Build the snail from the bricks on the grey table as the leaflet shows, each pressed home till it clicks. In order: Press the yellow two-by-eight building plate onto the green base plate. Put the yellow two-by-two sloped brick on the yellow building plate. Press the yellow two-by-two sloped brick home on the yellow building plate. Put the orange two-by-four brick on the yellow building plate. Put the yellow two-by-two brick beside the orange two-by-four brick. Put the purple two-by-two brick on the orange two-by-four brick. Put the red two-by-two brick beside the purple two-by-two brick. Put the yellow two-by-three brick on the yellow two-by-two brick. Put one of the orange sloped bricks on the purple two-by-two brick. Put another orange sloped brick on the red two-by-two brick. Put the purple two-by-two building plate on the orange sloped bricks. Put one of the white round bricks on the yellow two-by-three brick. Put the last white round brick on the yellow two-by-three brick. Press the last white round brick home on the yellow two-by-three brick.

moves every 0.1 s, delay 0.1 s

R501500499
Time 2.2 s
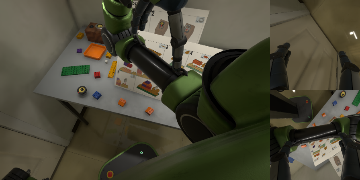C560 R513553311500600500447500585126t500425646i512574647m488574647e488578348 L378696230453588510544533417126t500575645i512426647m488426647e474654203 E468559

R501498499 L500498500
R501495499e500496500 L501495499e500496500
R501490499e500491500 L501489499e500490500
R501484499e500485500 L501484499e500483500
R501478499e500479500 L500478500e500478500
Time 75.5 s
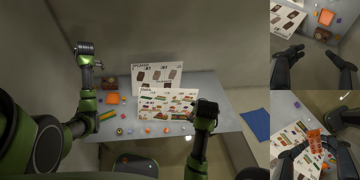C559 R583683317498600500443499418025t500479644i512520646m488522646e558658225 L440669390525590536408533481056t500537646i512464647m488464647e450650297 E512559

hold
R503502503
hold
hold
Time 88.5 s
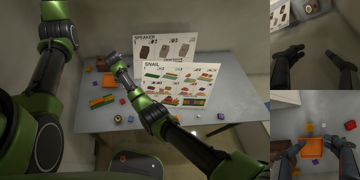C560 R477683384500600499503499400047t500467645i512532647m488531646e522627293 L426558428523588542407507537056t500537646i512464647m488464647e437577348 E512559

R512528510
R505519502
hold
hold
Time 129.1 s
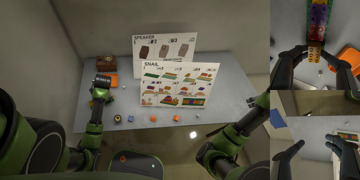C559 R644639317515596521402518489056t500463646i512536647m488536646e580652260 L456691354503600496459505591025t500520644i512478646m488478646e450658258 E512559

L499510499
hold
hold
L500505499t500477490i500521493m500521493
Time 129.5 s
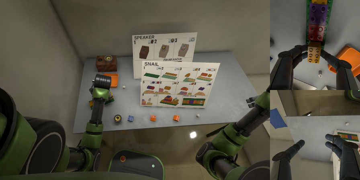C559 R644639317515596521402518489056t500463646i512536647m488536646e580652260 L456691354503600496459505591025t500519643i512477646m488477646e450658258 E512559

L500500499t500492497i500508498m500508498
L500498499t500501500i500499500m500499500
L500494499t500502500i500498500m500498500
L500483499t500503500i500497500m500497500
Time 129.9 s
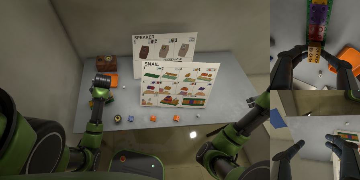C559 R644639317515597521402518489056t500463646i512536647m488536646e580652259 L457690353503600495459506591029t500522644i512475646m488475646e450658258 E512559

L504470497t500503500i500497500m500497500
L519462491499503500500t500514501i500489500m500489500
L537462484497506500500i500490500m500490500
L556470475495510500500
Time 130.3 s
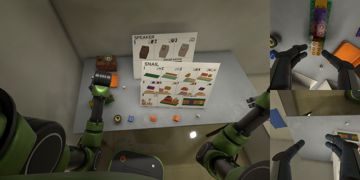C559 R644639316515596521402518489056t500463646i512536647m488536646e580652259 L461680351503600495461506592048t500532644i512467646m488467646e451658261 E512559

L568478470495512500500t500505501
L576485466495514500500
L580489465496516499500
L581492466497517499500
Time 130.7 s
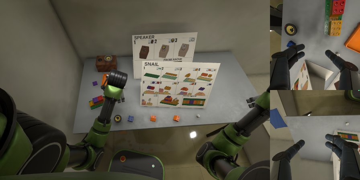C559 R644639316515596521402518489056t500463646i512536647m488536646e580652259 L484674342501599490475510596056t500537645i512464646m488464646e453658263 E512559

L582495468497518498500
L583498470498519498500
L584501471499520498500
L585504473501521498500
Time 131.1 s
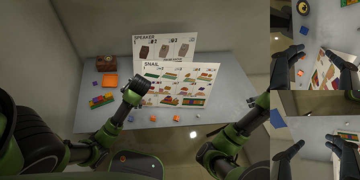C559 R644639316515596521402518489056t500463646i512536647m488536646e580652259 L510673332499599488495512599056t500537645i512464646m488464646e460657267 E512559

L586507474502521498500
L585510476503521498500
L585512477504521497500
L585514477505521497500
